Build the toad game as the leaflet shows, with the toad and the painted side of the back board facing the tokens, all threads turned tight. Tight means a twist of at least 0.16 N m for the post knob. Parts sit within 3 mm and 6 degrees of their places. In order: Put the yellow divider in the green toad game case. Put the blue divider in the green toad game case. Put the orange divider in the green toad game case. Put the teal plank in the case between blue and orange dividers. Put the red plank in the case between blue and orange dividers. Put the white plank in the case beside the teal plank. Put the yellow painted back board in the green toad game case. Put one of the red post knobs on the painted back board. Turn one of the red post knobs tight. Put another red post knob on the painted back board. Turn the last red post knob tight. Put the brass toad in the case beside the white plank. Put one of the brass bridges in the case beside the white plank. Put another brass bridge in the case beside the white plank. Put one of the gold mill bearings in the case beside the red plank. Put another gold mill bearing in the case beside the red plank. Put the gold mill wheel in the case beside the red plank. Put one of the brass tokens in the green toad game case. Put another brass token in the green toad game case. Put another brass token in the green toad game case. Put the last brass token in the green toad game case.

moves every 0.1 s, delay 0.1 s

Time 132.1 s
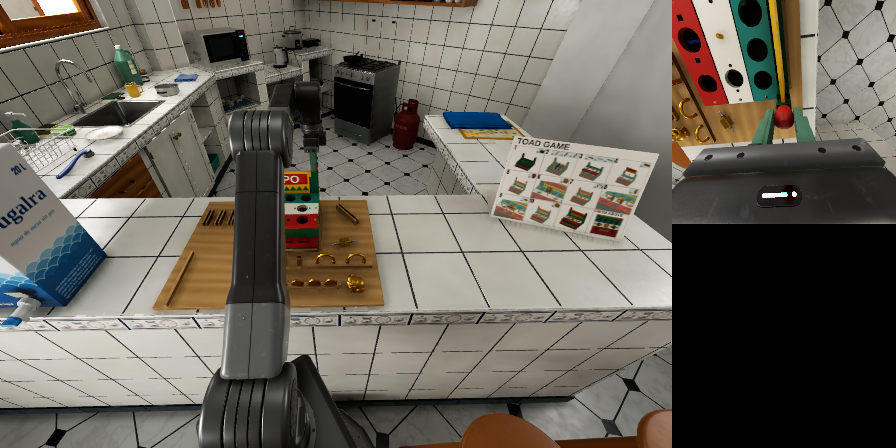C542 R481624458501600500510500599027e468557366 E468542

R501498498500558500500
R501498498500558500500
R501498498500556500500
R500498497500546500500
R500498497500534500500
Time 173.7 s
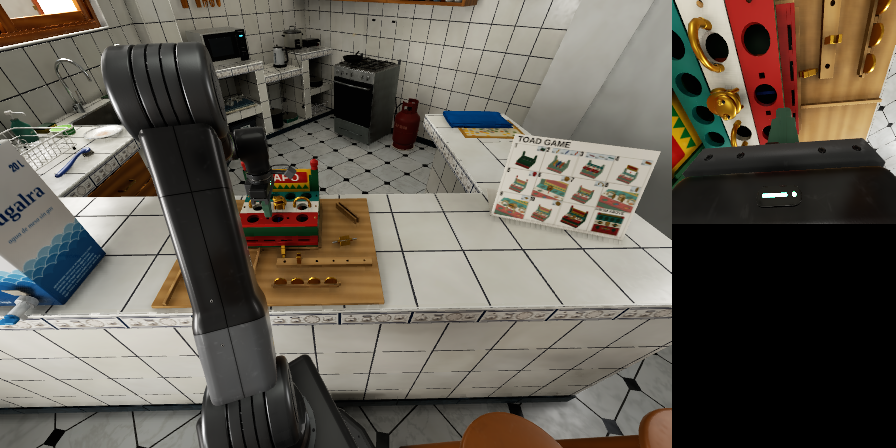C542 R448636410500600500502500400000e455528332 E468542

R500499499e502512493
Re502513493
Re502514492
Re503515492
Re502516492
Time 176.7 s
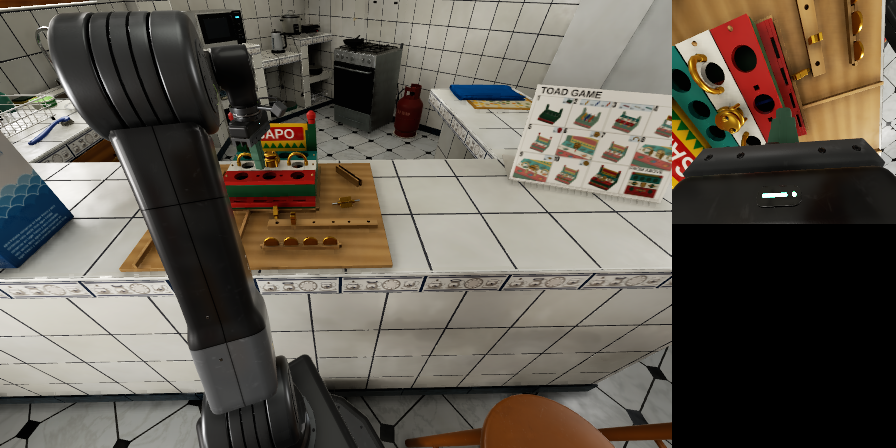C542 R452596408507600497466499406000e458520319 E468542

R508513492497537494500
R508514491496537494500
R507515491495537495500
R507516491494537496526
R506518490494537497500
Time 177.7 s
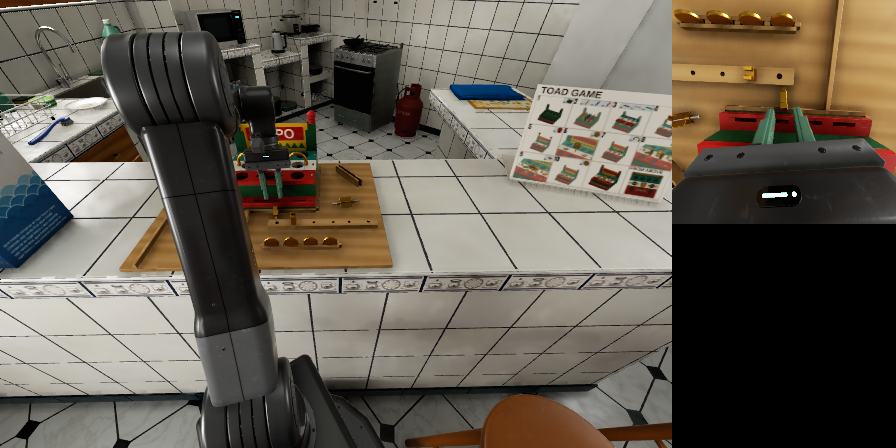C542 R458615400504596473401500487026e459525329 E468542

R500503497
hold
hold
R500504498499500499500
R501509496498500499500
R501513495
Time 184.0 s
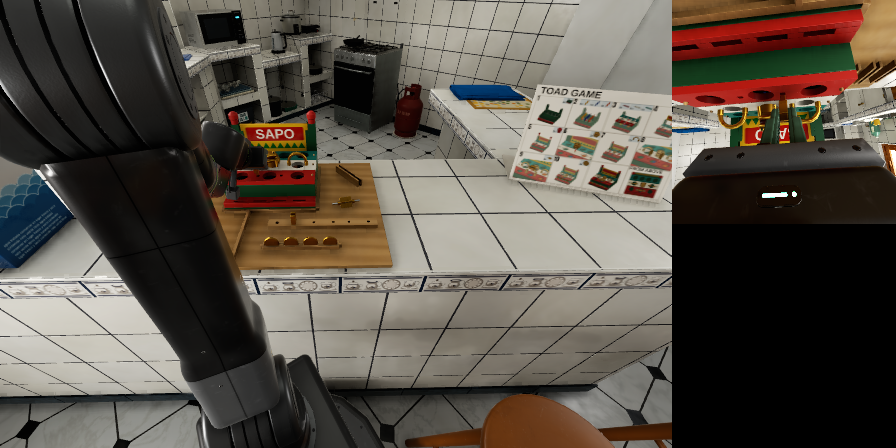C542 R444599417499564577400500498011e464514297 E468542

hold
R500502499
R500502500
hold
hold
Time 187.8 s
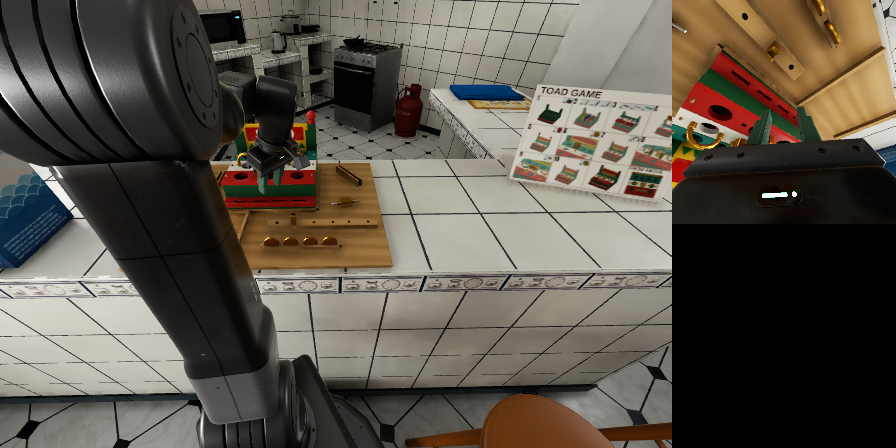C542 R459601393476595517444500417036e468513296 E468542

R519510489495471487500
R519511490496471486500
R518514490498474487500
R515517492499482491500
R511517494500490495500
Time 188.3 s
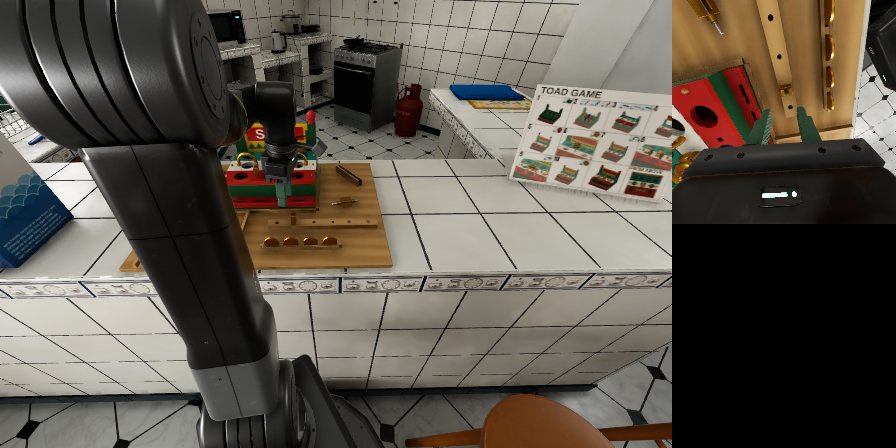C542 R469607388495600500493500400036e467515301 E468542

R506513497
R502508499
R500503499
hold
hold
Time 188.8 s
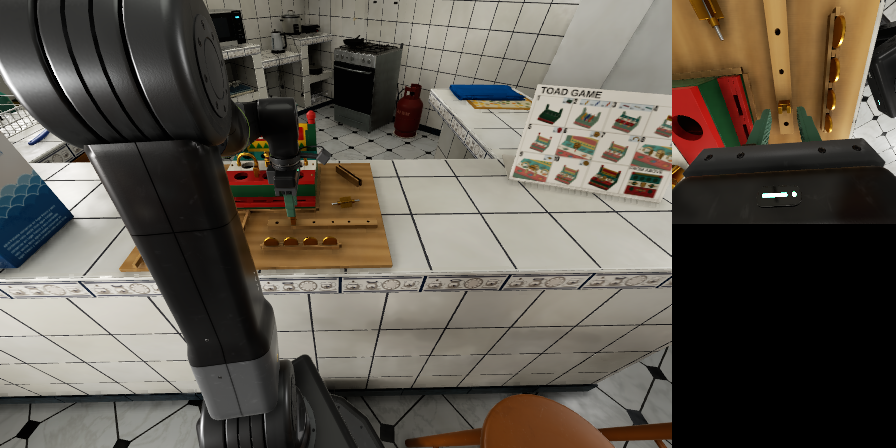C542 R472613387500600500502500400036e467515303 E468542

hold
R499506499
R499512499
R499516499
R499516499
R499513499
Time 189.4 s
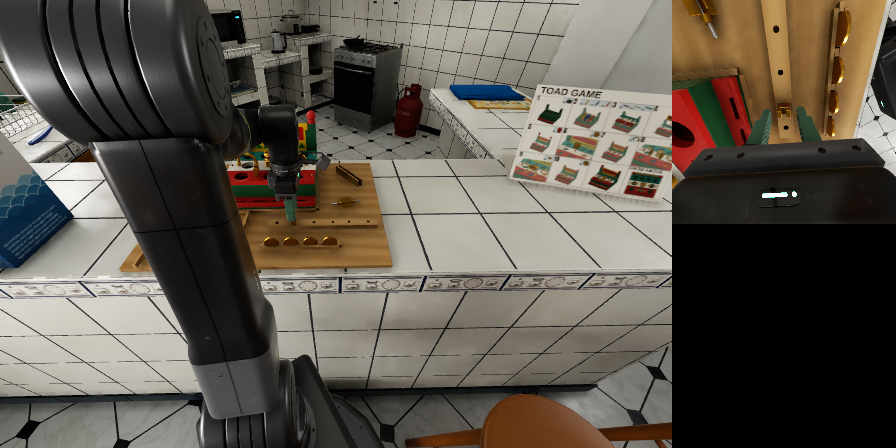C542 R472618386500600500502500400036e467515306 E468542

R500508500
R500503499
R500501499
hold
R500500499500500499464
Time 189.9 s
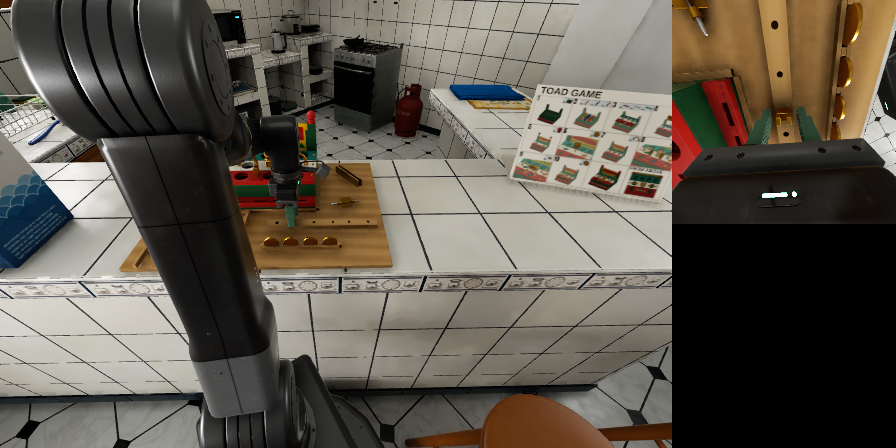C542 R472621386500600500502500400036e466516307 E468542

R500499499
hold
hold
hold
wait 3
R500492499
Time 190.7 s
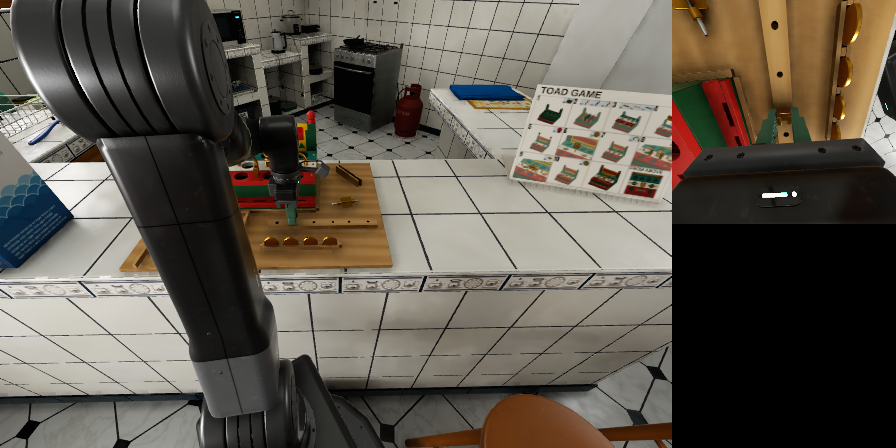C542 R472621386500600500502500400019e466516307 E468542

R499483501
R496473508
R493467518
R489462531
R485461541
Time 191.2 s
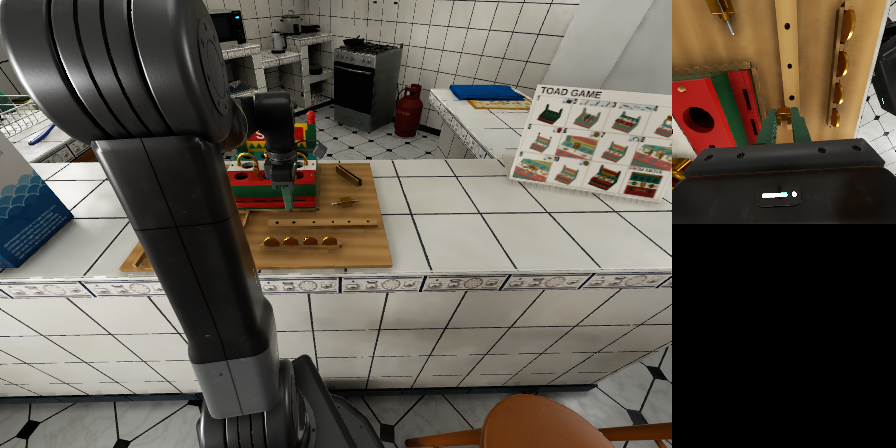C542 R470609392500600500502500400019e466515306 E468542

R483466547
R483474547
R486490540
R489503529
R494508515
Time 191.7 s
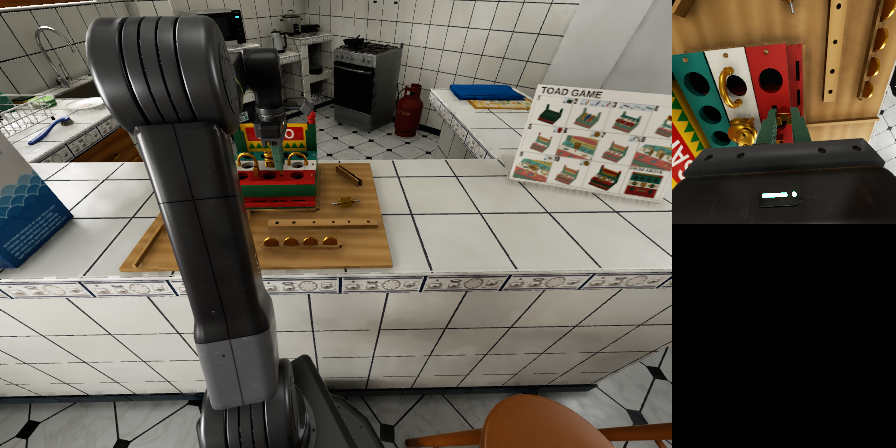C542 R462598416501600499502499400019e462523325 E468542

R498506505
hold
R500501499
hold
hold
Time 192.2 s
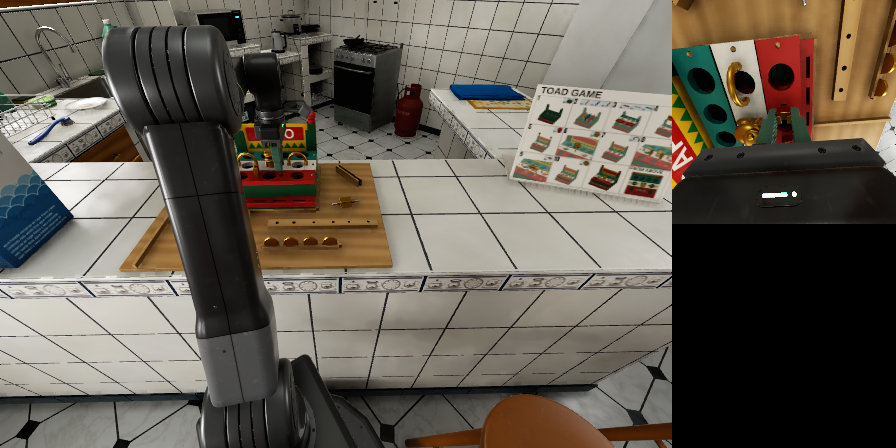C542 R461600418500600500502500400019e461523327 E468542

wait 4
R499500498500500501500
R499502498
R499504498
R499505499
R500506499
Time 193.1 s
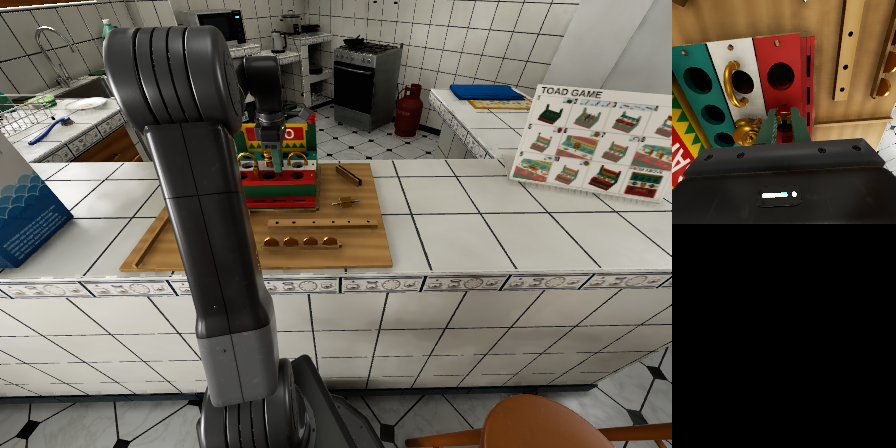C542 R461601418500600500502500400019e461524327 E468542

R499507499
R499506498
R499505498
hold
hold
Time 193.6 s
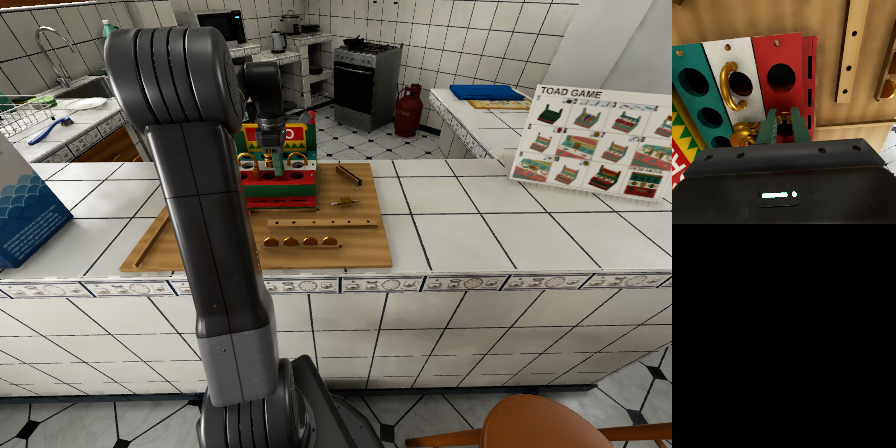C542 R461604418500600500502500400019e461524327 E468542

R499502498500500501513
R499500498
hold
hold
R500498499
hold
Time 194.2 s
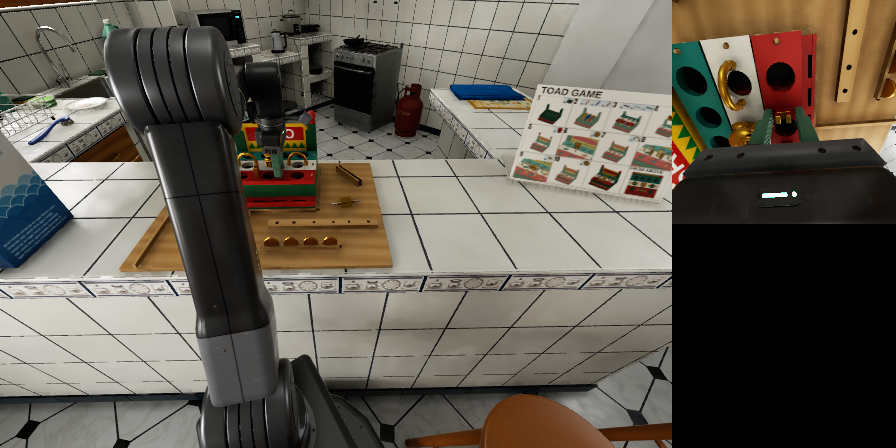C542 R460604417499600500502500400032e461524327 E468542

hold
hold
R500489499500500500510
R502479498500499500500
R513475497500496500500
R526478496500494500500
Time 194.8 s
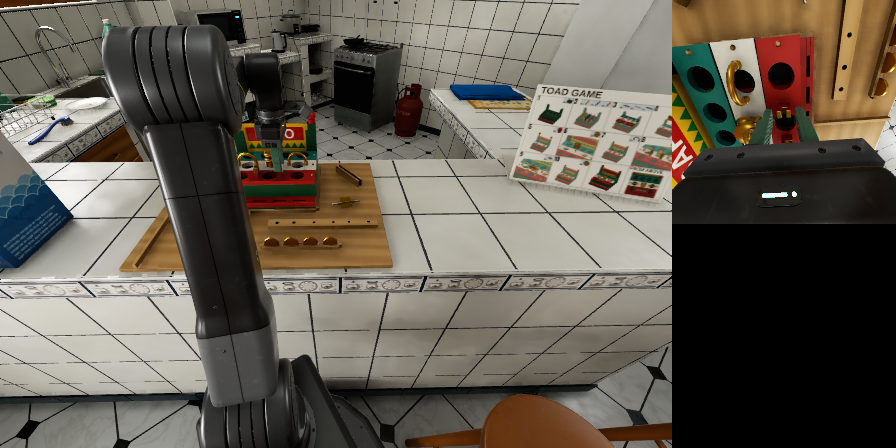C542 R463597417499600500504500400032e462523326 E468542

R543491493500492499500
R555506491500490499500
R560520489500491500500
R558528488500493500500
R553534488500495500500
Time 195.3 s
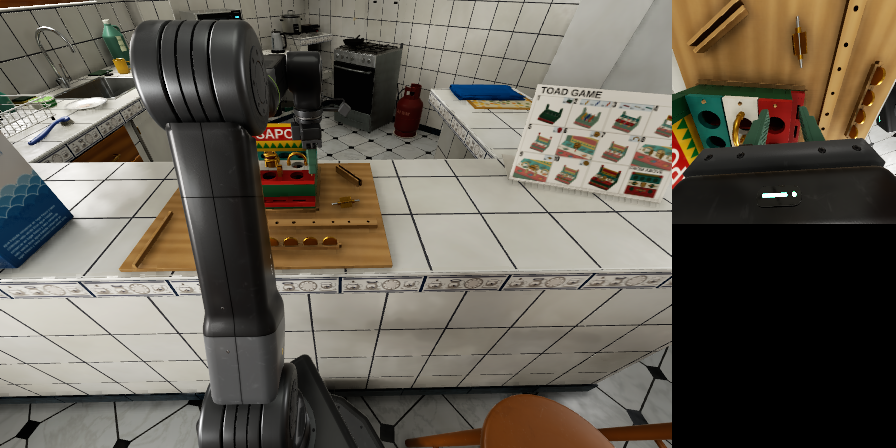C542 R487600414499600500518500402042e469522325 E468542

R547535489501497499500
R537531491501498499500
R526524492
R514516495
R506509497
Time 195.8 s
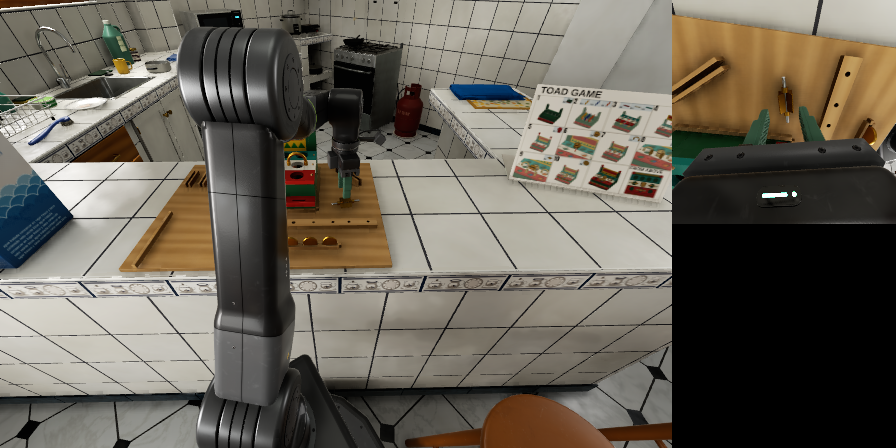C542 R507616409499600500523500403042e477524328 E468542

hold
R500500499
hold
hold
R498506499
R497512498
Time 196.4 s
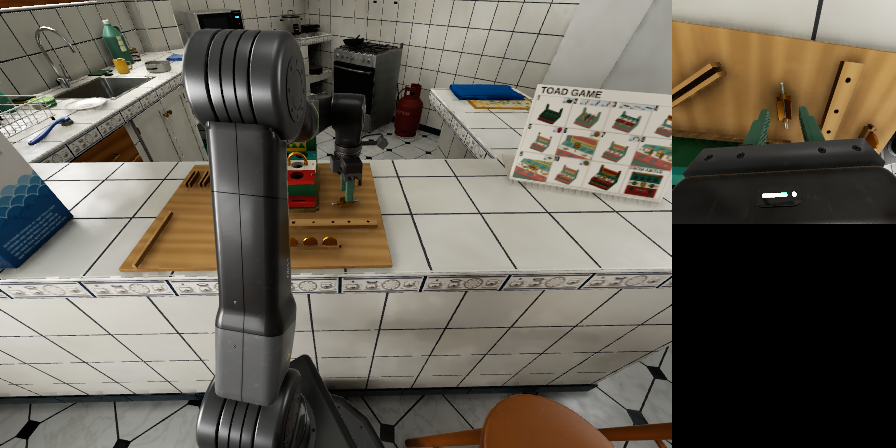C542 R508618409500600500523500403042e478524328 E468542

R497516498
R499515499
R500513499
R500508499
R499504499
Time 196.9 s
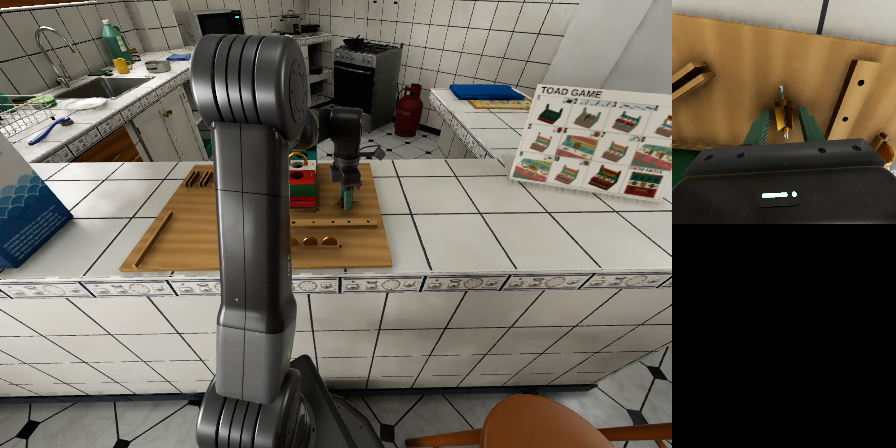C542 R507626409500600500523500403042e478526331 E468542

hold
hold
R500499499500500500460
R500499499500500500460
R500499499500500500460
R500499499500500500472
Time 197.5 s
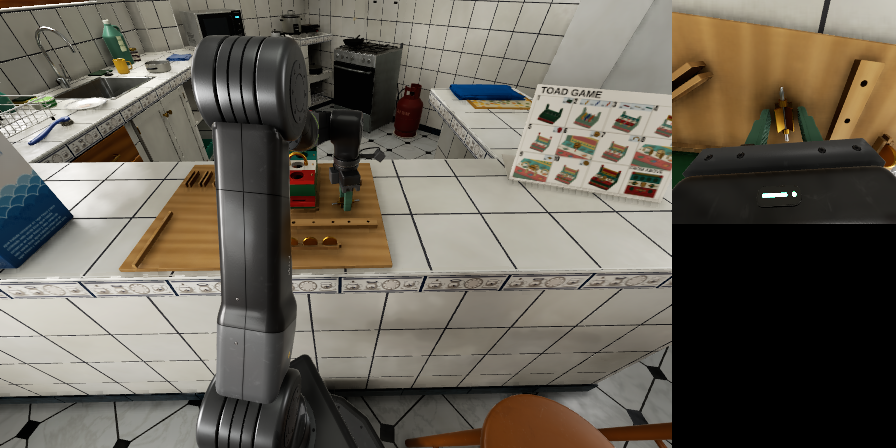C542 R507627409500600500523500403028e478526331 E468542

hold
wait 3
R498489499
R496478499
R488463500500501500500
R480454501500502500500
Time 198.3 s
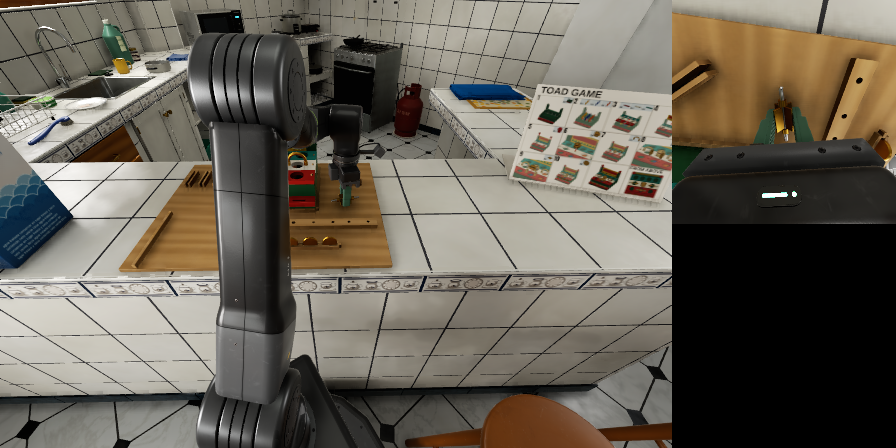C542 R506621409500600500522500403023e477524328 E468542

R469449503500503500500
R462452505500504500500
R454458507500505500500
R449464507500505500500
R444474508500506500500
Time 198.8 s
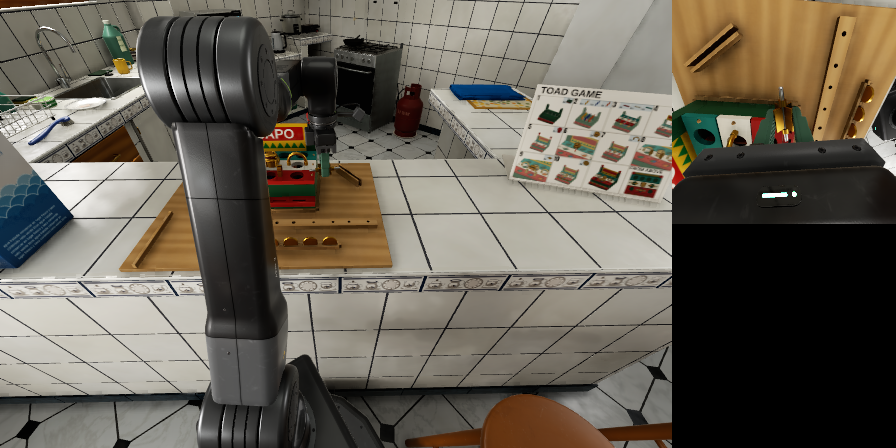C542 R490598412500600500516500401023e471521323 E468542

R441484508500507501500
R442497508500506501500
R446507507500506500500
R459514505500505500500
R473517503500503501500
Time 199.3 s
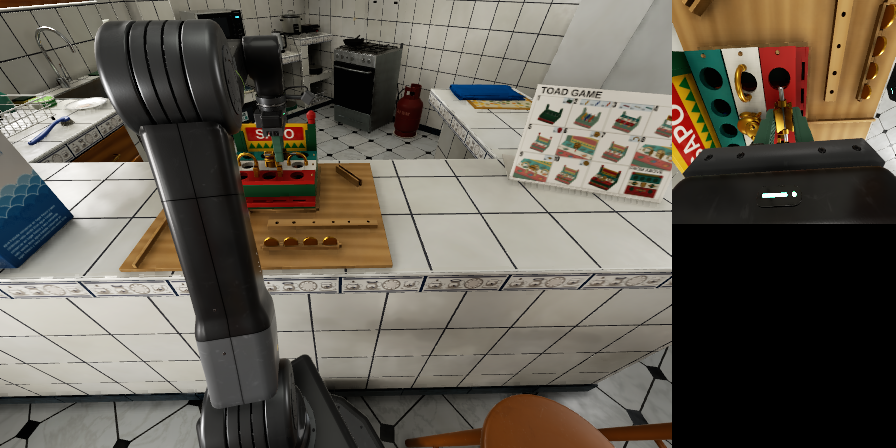C542 R458593417501600500504500400023e460523325 E468542

R487513500
R495508499
hold
hold
hold
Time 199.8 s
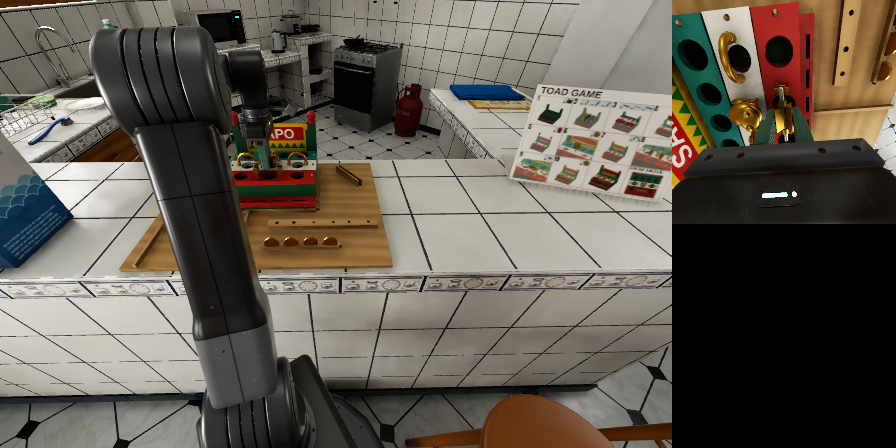C542 R453599417500600500502500400023e459524326 E468542

R499501498
R499503498
R499504499
R500505499
R500507499
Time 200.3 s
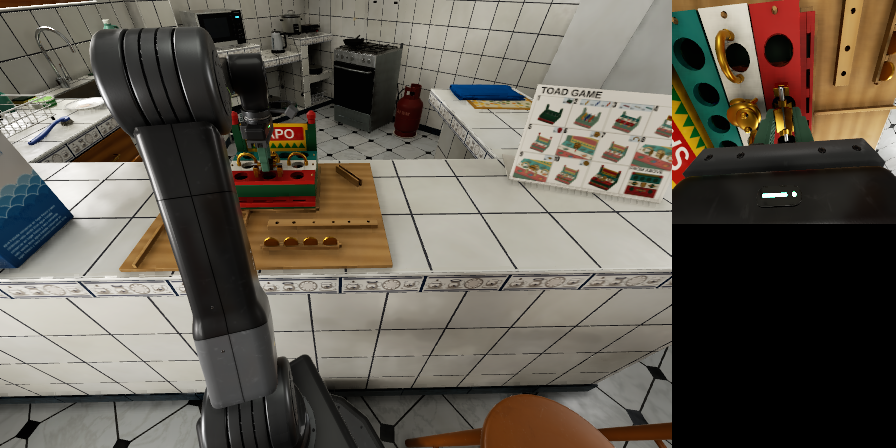C542 R452601417500600500502500400023e458524327 E468542

R500507498
R500506499
R500504499
R500502499
hold
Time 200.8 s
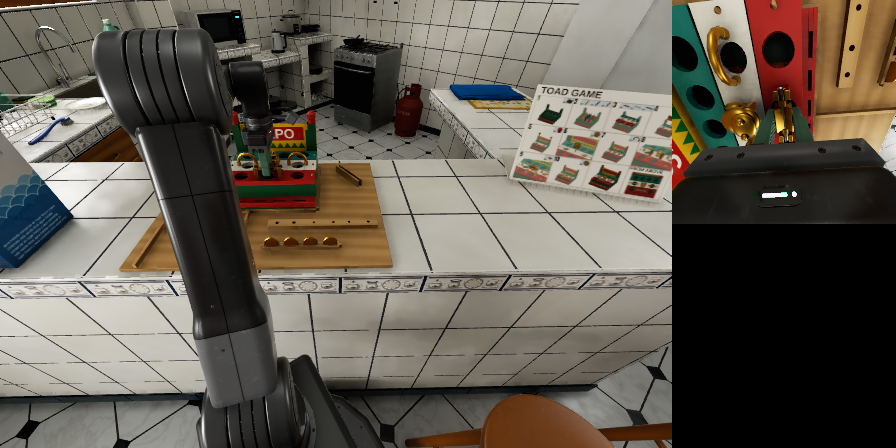C542 R452604417500600500502500400023e458524327 E468542

hold
R500500499500500500510
R500499499500500500509
hold
hold
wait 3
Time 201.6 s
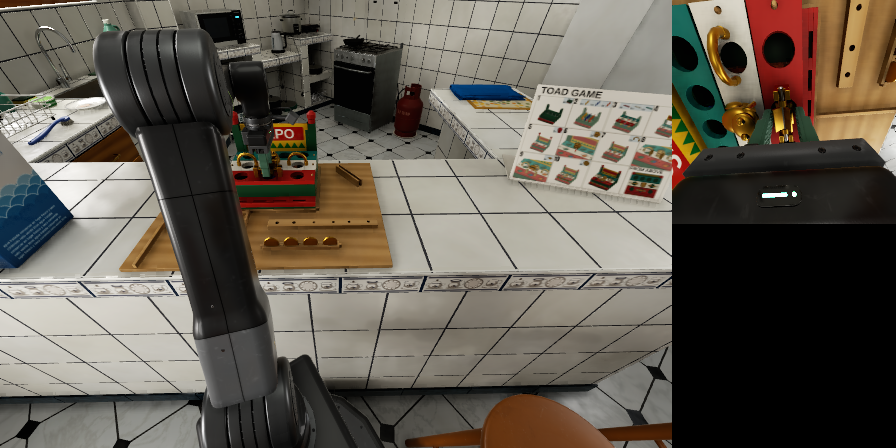C542 R452604417500600500502500400032e458524327 E468542

hold
R500489498
R501479497
R502472492
R503474483500500500490
R506482466
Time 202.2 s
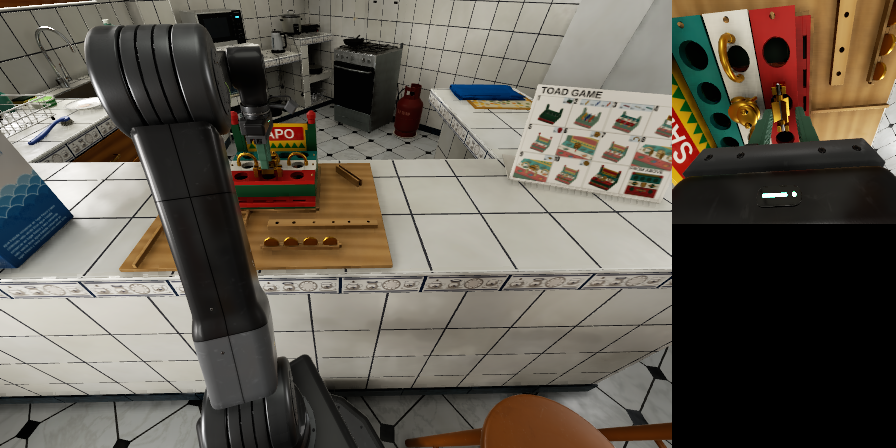C542 R453594414500600500502500400032e459522322 E468542

R508494451
R509505443
R509514443
R509522444
R508526446
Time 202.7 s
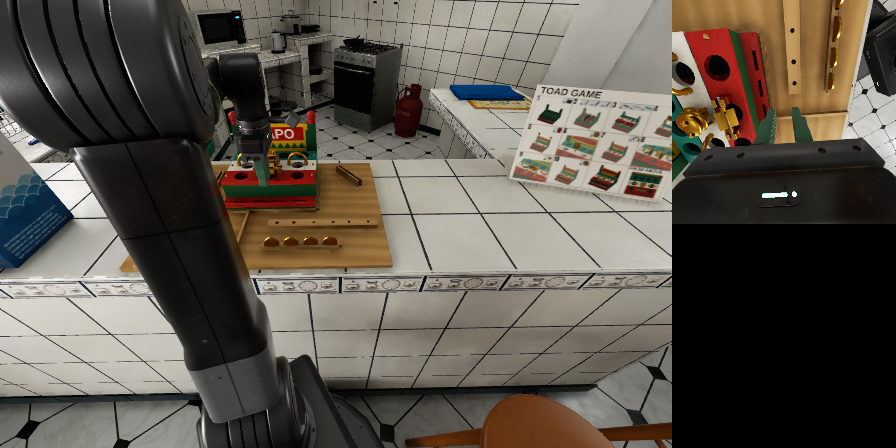C542 R458598387500600500502500400022e465514298 E468542

R507529451
R506530459
R504527469
R503522479
R501514489
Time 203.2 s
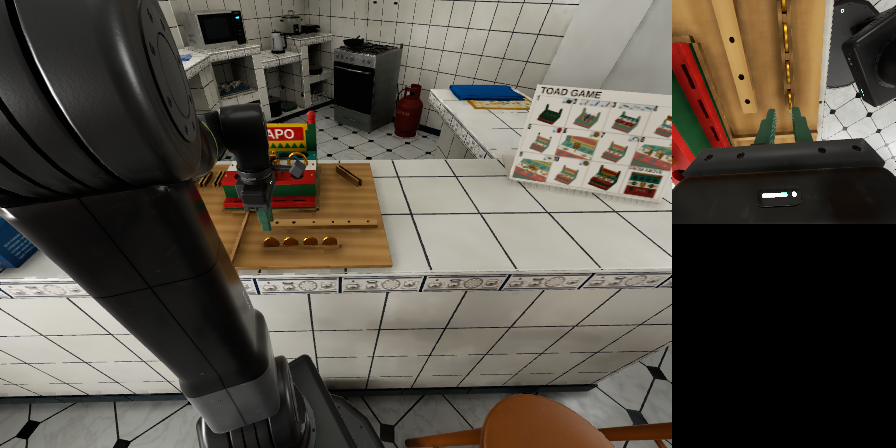C542 R461612367500600500502500400022e469512285 E468542

R500508496
R500503499
hold
hold
hold
R500504500
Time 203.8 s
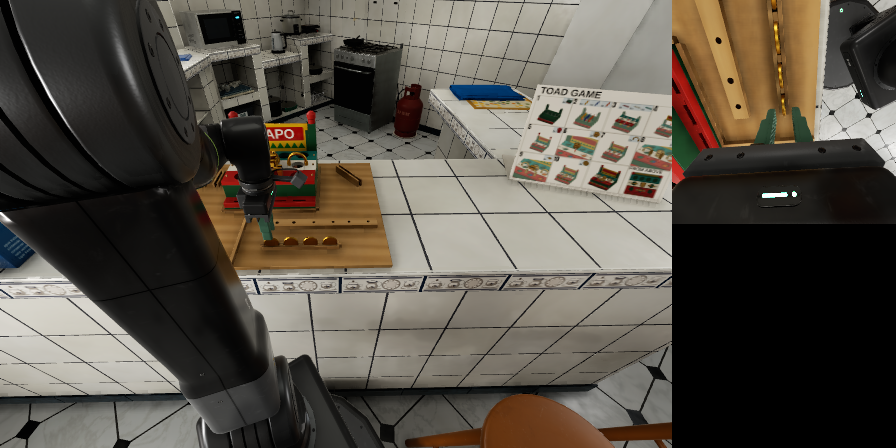C542 R461615366500600500502500400022e469512285 E468542

R499508500
R499510500
R500510500
R500508500
R500506500
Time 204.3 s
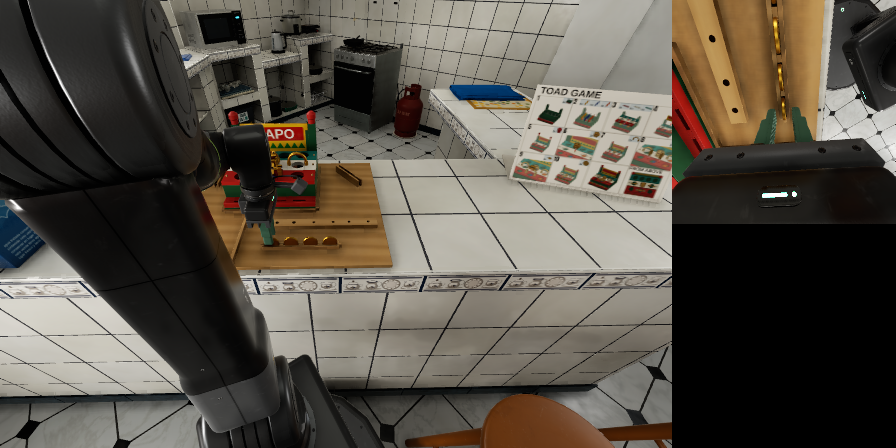C542 R461619366500600500502500400022e468513288 E468542

hold
hold
R500499499501500500478
hold
hold
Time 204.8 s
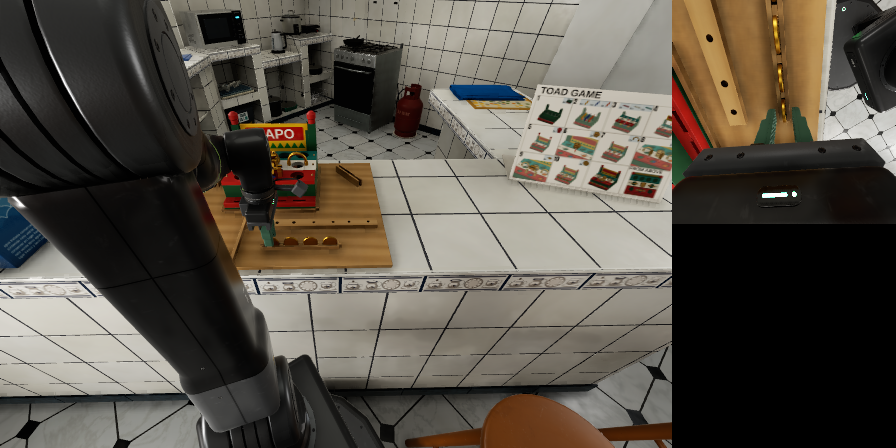C542 R461620366500600500502500400014e468513288 E468542

R499500500
hold
hold
R500500500
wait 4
R500501500
hold
hold
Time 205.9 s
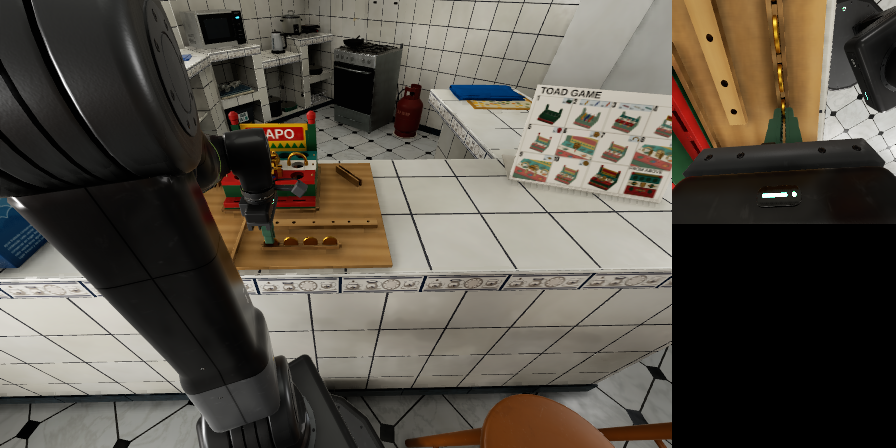C542 R461620366500600500502500400004e468513288 E468542

R500494500
R499486502
R495478508
R488474518
R478476530
R469480541
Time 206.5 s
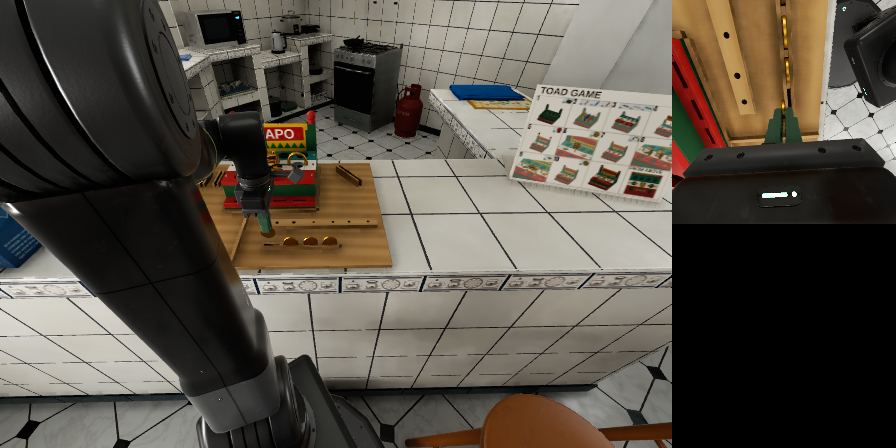C542 R458612370500600500502501400004e468513288 E468542

R464485548
R463489549500501500500
R464496546
R466503542
R474510532
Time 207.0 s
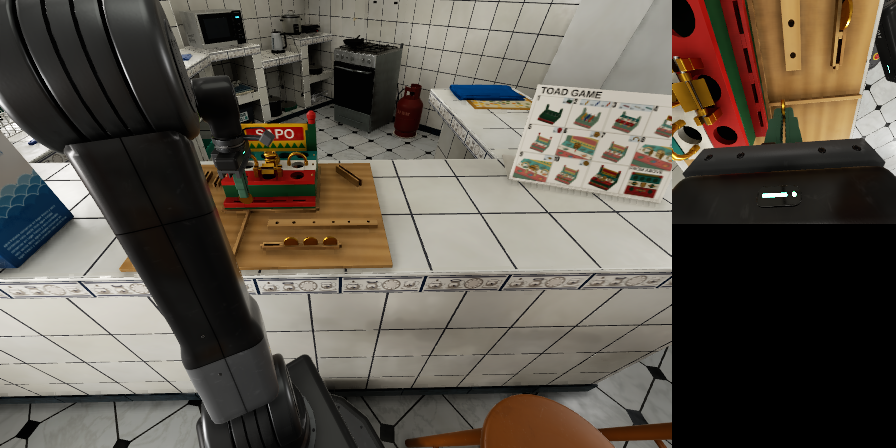C542 R440605394500600500501500400004e458517308 E468542

R483514522
R492511511
R497506504
R500503500
hold
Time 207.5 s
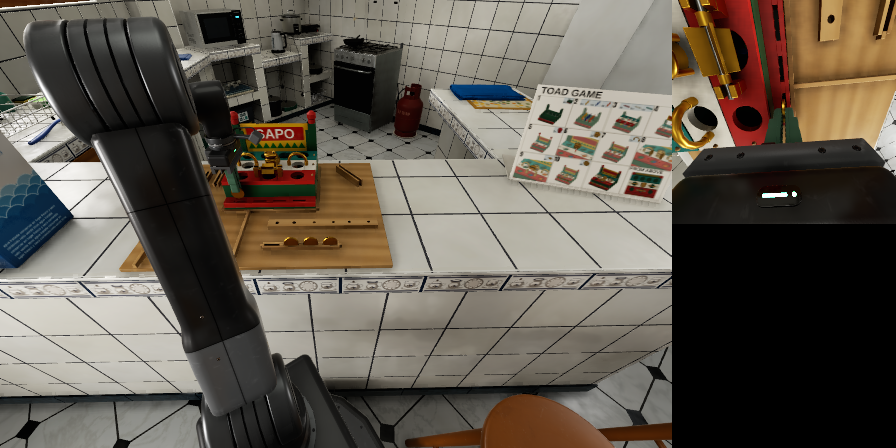C542 R432610405500600500501500400004e452521319 E468542

hold
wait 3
R501498498
hold
R500498498
hold
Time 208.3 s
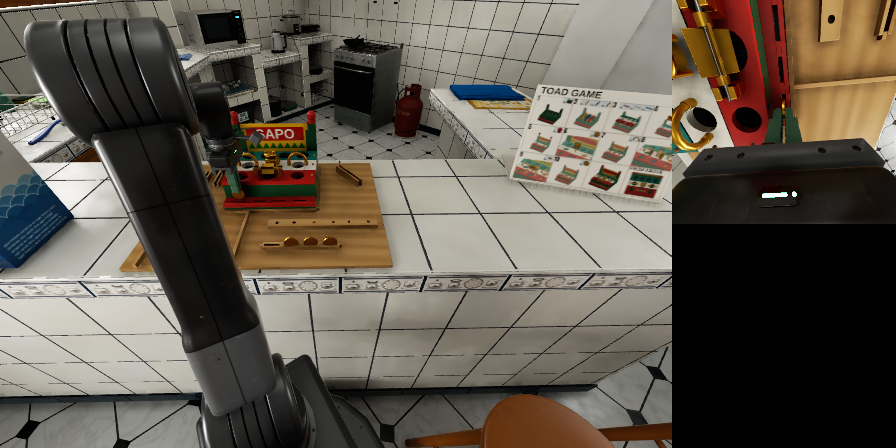C542 R432611405500600500501500400004e452521319 E468542

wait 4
R501502498
R501504498
R500504499
R500504499
R500502500
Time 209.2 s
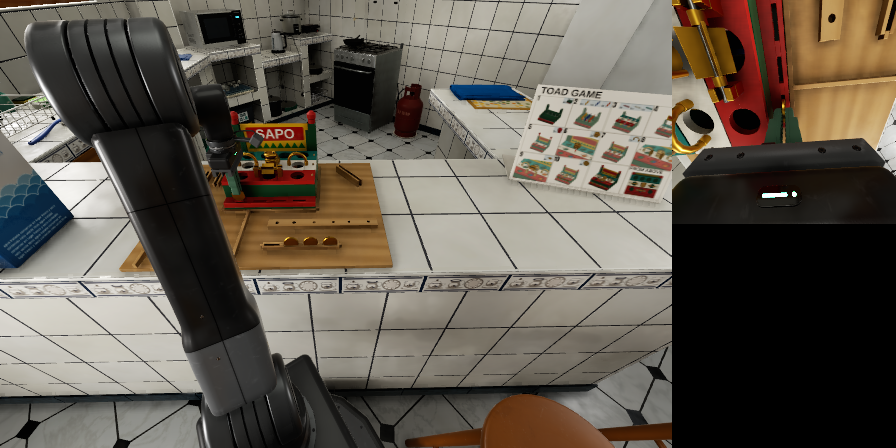C542 R432612404500600500502500400004e452522320 E468542

R501501501
R501501500
R501503499
R500505498
R500507498
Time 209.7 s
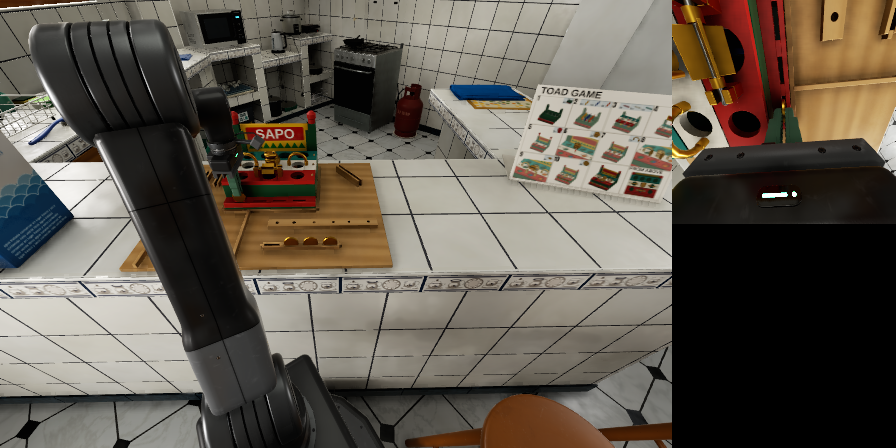C542 R432614405500600500502500400004e452522321 E468542

R500507498
R500505499
hold
hold
R501500498500500500510
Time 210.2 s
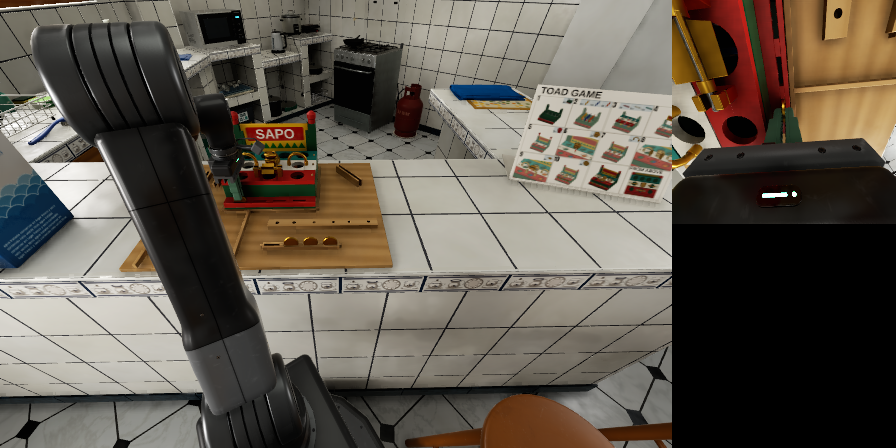C542 R432617404500600500502500400004e452522321 E468542

R501499498500500500505
hold
hold
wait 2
R500488499
R500476499
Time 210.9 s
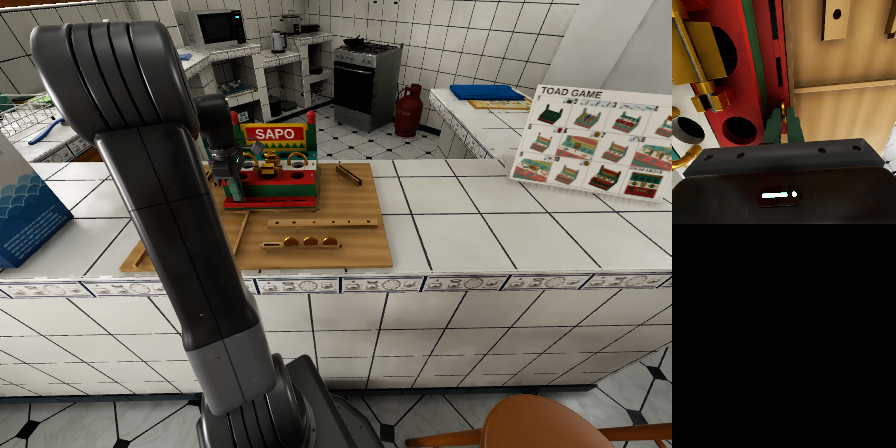C542 R432616404500600500501500400008e452522321 E468542

R501468498
R505468495500500500514
R517474485
R531482473
R542491462
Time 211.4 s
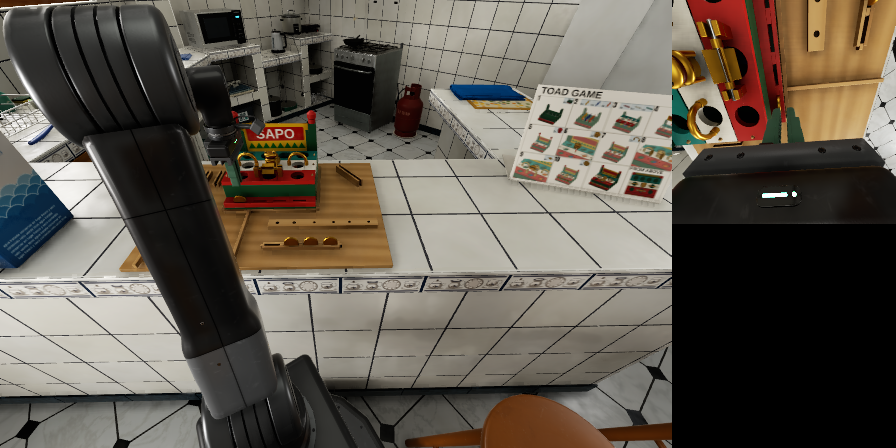C542 R437602400500600500502500400008e455519314 E468542

R546499457
R547507456
R546512457
R543518458
R538522462
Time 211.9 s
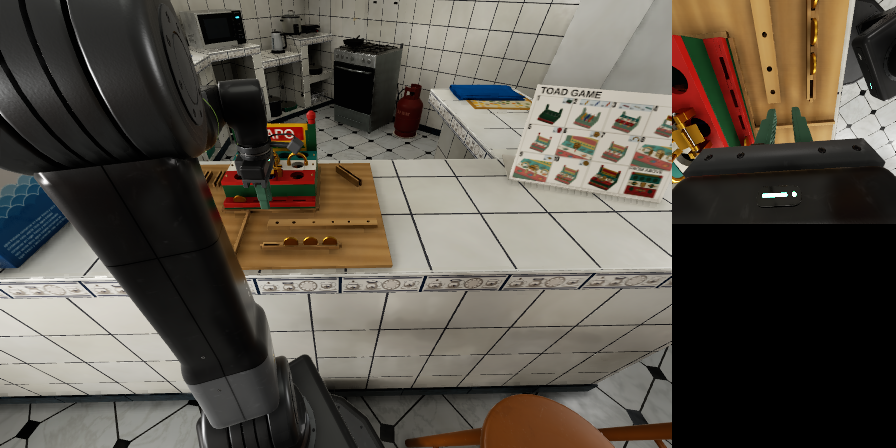C542 R461604378499600500501500400022e466513294 E468542

R530522470
R521519480
R511514489
R504509495
hold
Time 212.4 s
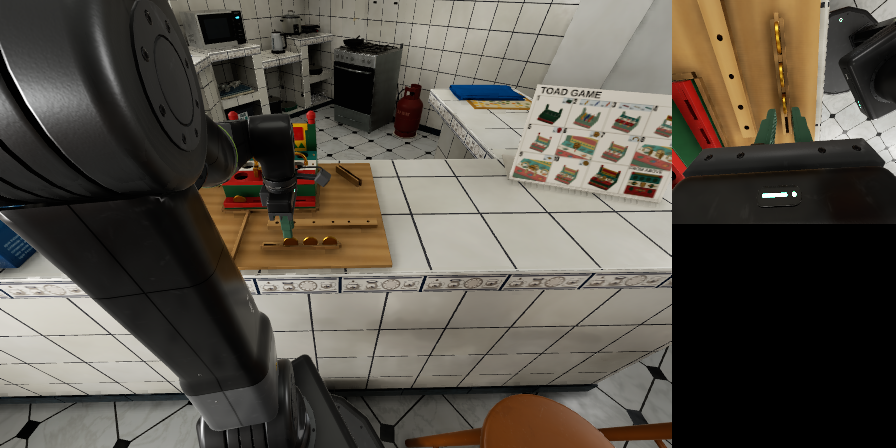C542 R473614367500600500502500400022e469512285 E468542

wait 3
R500500500
hold
R499500500
R499500500
hold
R500500500
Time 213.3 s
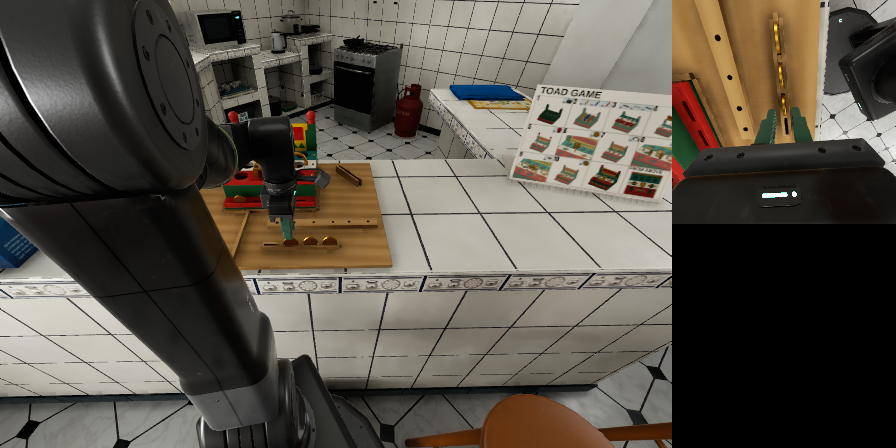C542 R473615367500600500502500400022e469512285 E468542

hold
R500504500
R500508499500499500500
R500510499
R500510500
R500508500
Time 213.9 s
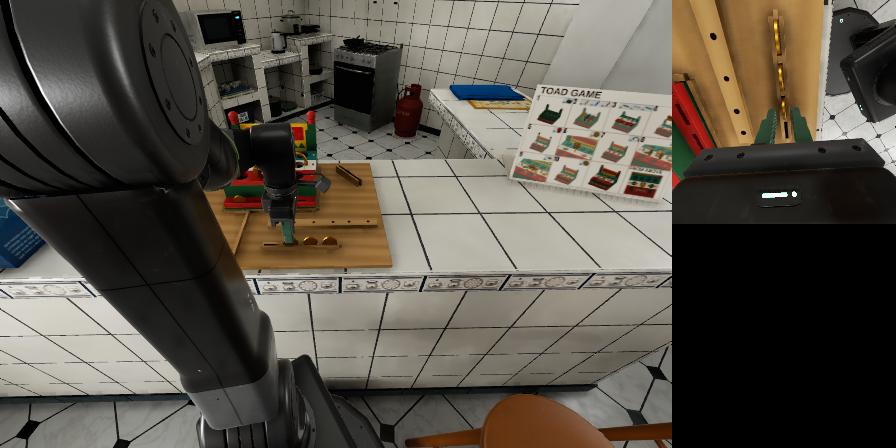C542 R473618367500600500502500400022e469512287 E468542

R500505499
R500502499
hold
R499500500
R499500500500500500478
hold
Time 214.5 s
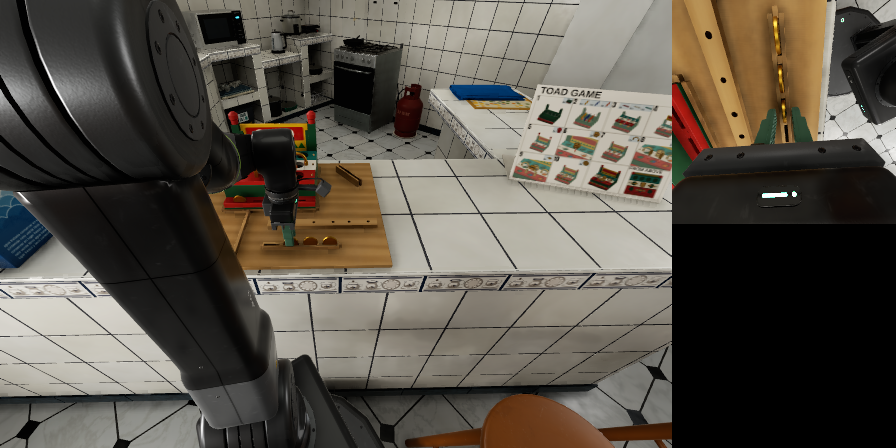C542 R473620367500600500502500400022e469513288 E468542

hold
hold
hold
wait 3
R500492500
R499485501
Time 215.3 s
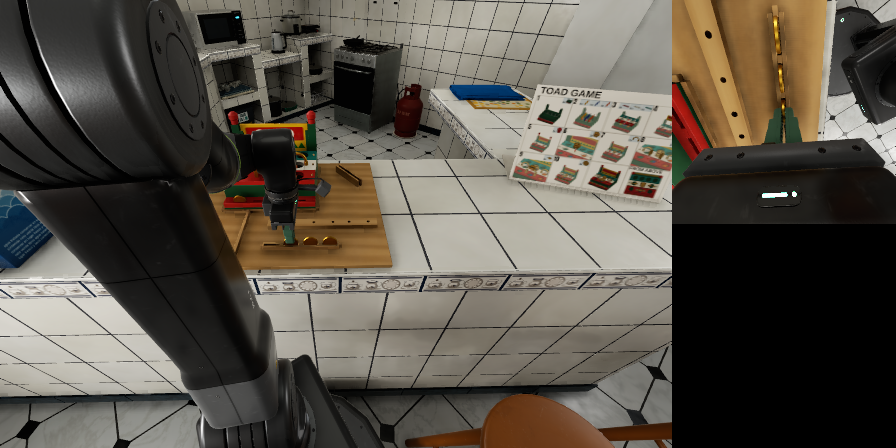C542 R473620367500600500502500400004e469513289 E468542

R495478507
R489474517
R479475530
R470479541
R465485547
